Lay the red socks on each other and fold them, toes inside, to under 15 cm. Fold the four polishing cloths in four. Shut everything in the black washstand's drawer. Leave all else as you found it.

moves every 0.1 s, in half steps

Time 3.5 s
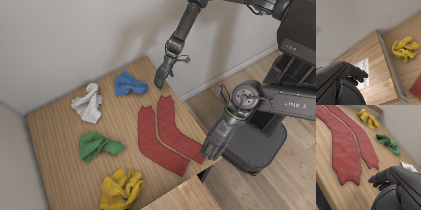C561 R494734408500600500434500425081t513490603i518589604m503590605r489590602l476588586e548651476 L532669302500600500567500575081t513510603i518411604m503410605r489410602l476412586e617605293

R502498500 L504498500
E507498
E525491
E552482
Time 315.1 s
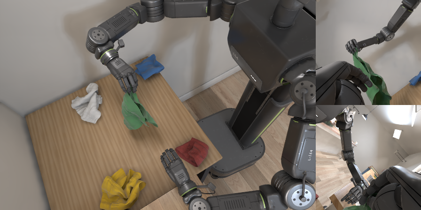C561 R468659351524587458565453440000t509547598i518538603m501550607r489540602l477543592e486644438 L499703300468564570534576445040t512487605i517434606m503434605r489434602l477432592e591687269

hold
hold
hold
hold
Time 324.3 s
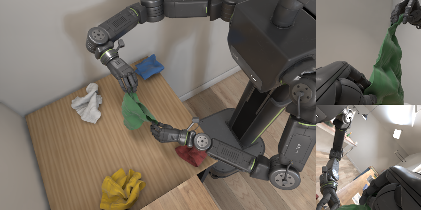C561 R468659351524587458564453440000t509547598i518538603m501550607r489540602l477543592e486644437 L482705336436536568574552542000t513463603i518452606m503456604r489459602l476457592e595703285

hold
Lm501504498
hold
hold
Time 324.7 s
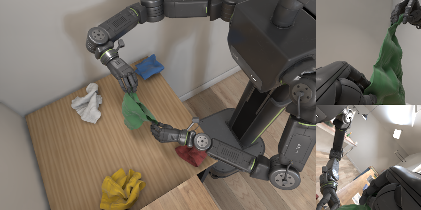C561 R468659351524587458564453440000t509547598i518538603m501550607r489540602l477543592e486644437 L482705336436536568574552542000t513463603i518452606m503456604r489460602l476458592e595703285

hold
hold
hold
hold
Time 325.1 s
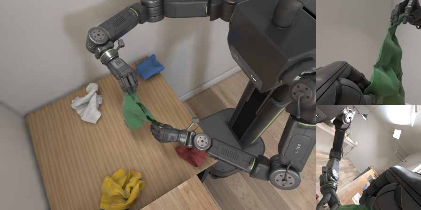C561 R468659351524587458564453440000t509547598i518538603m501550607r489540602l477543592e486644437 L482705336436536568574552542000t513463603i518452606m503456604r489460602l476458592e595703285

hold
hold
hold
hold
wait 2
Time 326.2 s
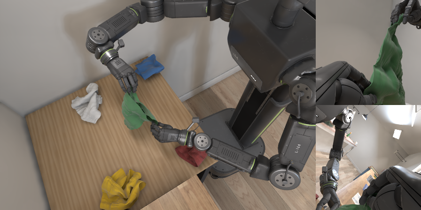C561 R468659351524587458564453440000t509547598i518538603m501550607r489540602l477543592e486644437 L482705336436536568574552542000t513463603i518452606m503456604r489460602l476458592e595703285

R476504512502524490500 L489478491489508495500
R465506516502536486500 L480472485483510493500
R461508521502540486500 L479470483482510492500
R461506521502542486500e509504541 L477470482482510492500
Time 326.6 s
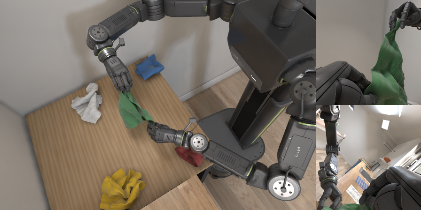C561 R462660353523586454549449429000t509547598i518538603m501550607r489540602l477543592e487645442 L479701334441544568578553534000t513463603i518452606m503456604r490460602l476458592e588694276

R461506521502542486500e510500539 L480468481482508492500e442404437
R461506521502542486500 L480468481482508492500
R461506521502542486500 L478468480480510492500
R461506521502542486500 L478468480480510490500e446396458
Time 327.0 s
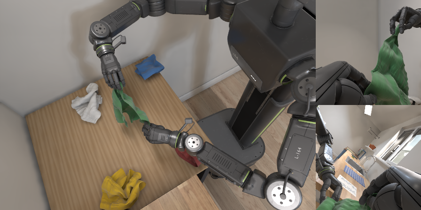C561 R455661356519585451527447419000t509548598i518539603m501550607r489540602l477543592e489645448 L475697331447553566582553524000t513463603i518452606m503456604r490460602l476458592e580680267

R461506521502542486500 L478468480480510492500e447394465
R462506519502542486500 L477468482482510492500e451394473
R462506519502540486500 L480468481482508492500
R473504513500530489500 L486476486487506495500
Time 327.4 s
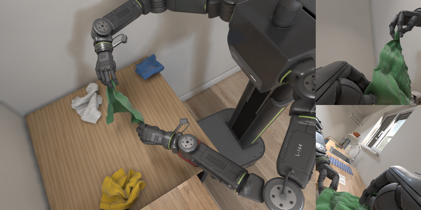C561 R449662359514584448504447415000t509548598i518539603m501550607r489540602l477543592e490646453 L472692328452561563585551515000t513463603i518452606m503456604r490460602l476458592e572664262

hold
R497500503 L499494497496502498500
hold
hold
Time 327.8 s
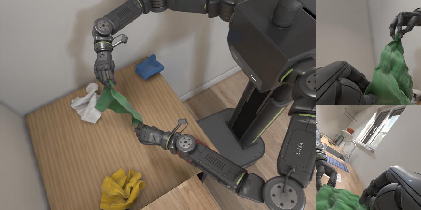C561 R447663359513584447499447415000t509548598i518539603m501550607r489540602l477543592e491646455 L471691328454563562586550513000t513463603i518452606m503456604r489460602l476458592e571659261

hold
hold
Re499516493
Re499540487
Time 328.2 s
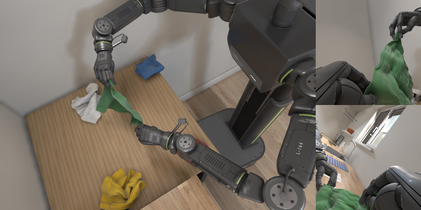C561 R447663359513584447499447415000t509548598i518539603m501550607r489540602l477543592e491646455 L471691328454563562586550513000t513463603i518452606m503456604r490460602l476458592e571659261

Re501560481
Re501570472
Re503574467
Re504576458
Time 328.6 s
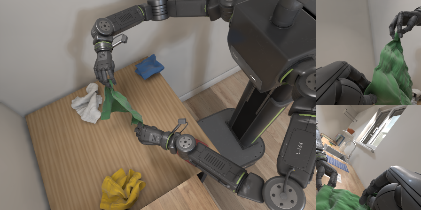C561 R447662359513584447499447415000t509548598i518539603m501550607r489540602l477543592e491656452 L471691328454563562586550513000t513463603i518452606m503456604r490460602l476458592e571659261

Re507578451
Re508576443 L503498499
Re510572435
Re511568427
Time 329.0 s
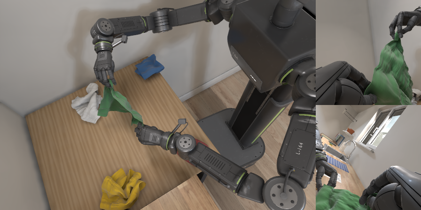C561 R447663359513584447499447415000t509548598i518539603m501550607r489540602l477543592e493668444 L471691328454563562586550513000t513463603i518452606m503456604r489460602l476458592e571659261

Re513558427
hold
hold
hold
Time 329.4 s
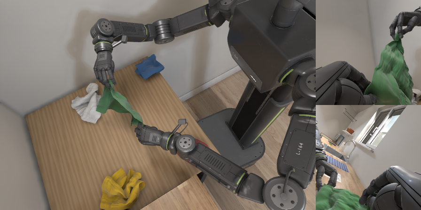C561 R447663359513584447499447415000t509548598i518539603m501550607r489540602l477543592e494675436 L471691327454563562586550513000t513463603i518452606m503456604r490460602l476458592e571659261

hold
hold
hold
hold
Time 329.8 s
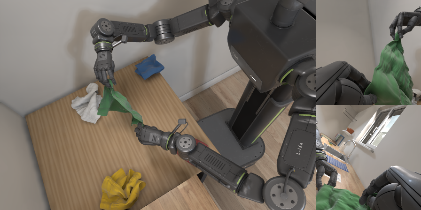C561 R447663359513584447499447415000t509548598i518539603m501550607r489540602l477543592e494675435 L471691327454563562586550513000t513463603i518452606m503456604r489460602l476458592e571659261

hold
hold
hold
hold
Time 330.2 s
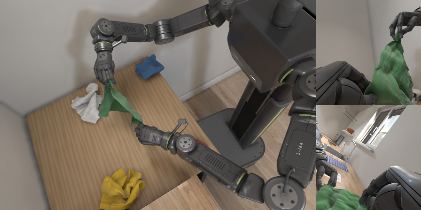C561 R447663359513584447499447415000t509548598i518539603m501550607r489540602l477543592e494675435 L471691327454563562586550513000t513463603i518452606m503456604r490460602l476458592e571659261

Le493492501
Le487472499
Le480460501
Le475454503
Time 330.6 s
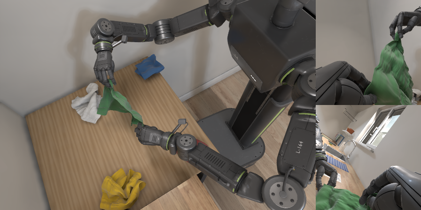C561 R447663359513584447499447415000t509548598i518539603m501550607r489540602l477543592e494675435 L471691327453563562585550513000t513463603i518452606m503456604r490460602l476458592e569656261

Le475446503
R500502504500506500500 L499494502501512498500
R496504509503510499500 L494492504500526494500
R495508513503514499500e503500523 L490490502499536491500
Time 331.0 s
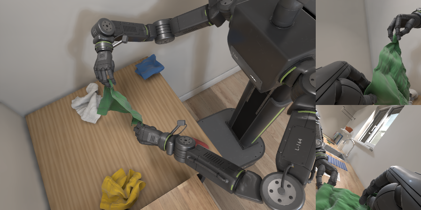C561 R447663360512584447496447415000t509548598i518539603m501550607r489540602l477543592e495676436 L470691328460563566587549506000t513463603i518452606m503456604r490460602l476458592e567651261

R492508514503516499500e505498530 L488492497498540488500e511604522
R491512516502518496500e505498535 L489494491498540488500
R491512516502518496500e506498533 L489496489501540487500
R493512517502518496500e506498533 L490494492503542488500
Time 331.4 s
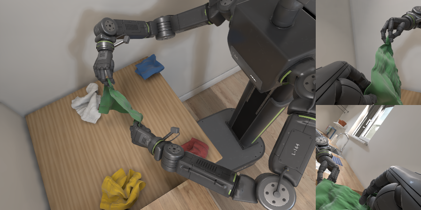C561 R445665362508585447487448415000t509548598i518539603m501550607r489540602l477543592e496675441 L468690328480566572589543486000t514463603i518452606m503456604r490460602l476458592e568665265

R493510517501518498500e506496533 L490490498502544490500
R491510516501518498500 L489488500502544490500i499513495
R491512518503518499500 L488488502501544492500
R491514518503522497500 L490484504493528491500
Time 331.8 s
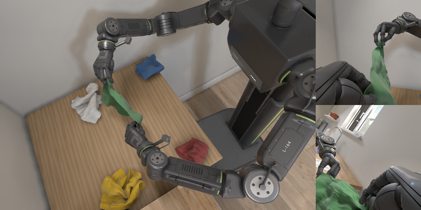C561 R443667365504585448478450416000t509548598i518539603m501550607r489540602l477543592e497675447 L467689328501566575586538465000t513463603i518452606m503456604r490460602l476458592e560669271

R489518521502526496500 L490482509480510492500
R486520523502530496500 L491478511468494493500
R486524524502532496500 L491478511461486495500
R486524524502534494500 L489478511461482495500
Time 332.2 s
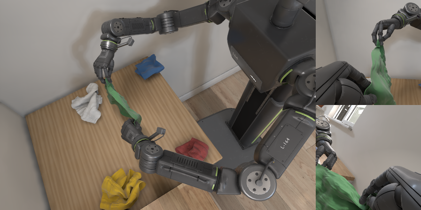C561 R440671368498586448464451421000t509548598i518539603m501550607r489540602l477543592e499677451 L465686329503577563588528461000t513463603i518452606m503456604r490460602l476458592e555661272

R486524524502534494500 L486478512461480495500
R486520523502530496500 L487480510466474499500
R491516518502524496500 L492484508474468506500
R493514512501520498500 L495486507482462512500e506428485
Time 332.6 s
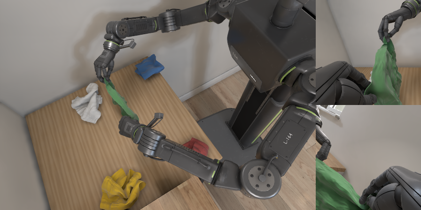C561 R438674372492586450450453427000t509548598i518539603m501550607r489540602l477543592e502678455 L462684330495587548593522470000t513463603i518452606m503456604r489460602l476458592e554650270

R495512511501518498500 L498488506485460515500e504432491
R496512509499518497500 L500488506489460517500e503442493
R496512509499516497500 L500488511489460517500
R494512510500516496500 L499490513489460517500
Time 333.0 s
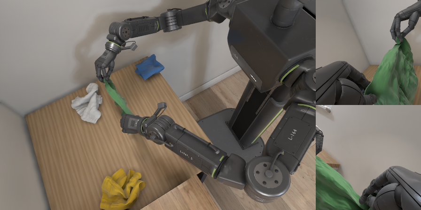C561 R436677373489586451443454432000t509548598i518539603m501550607r489540602l477543592e504679457 L461683331478590539595528489000t513463603i518452606m503456604r490460602l476458592e555641269

R494510510500516496500 L495488511489458517500
R494512510502518496500 L494486508490458520500
R496512509501518498500 L493486506490456520500
R496510509501518498500 L495486507488456519500
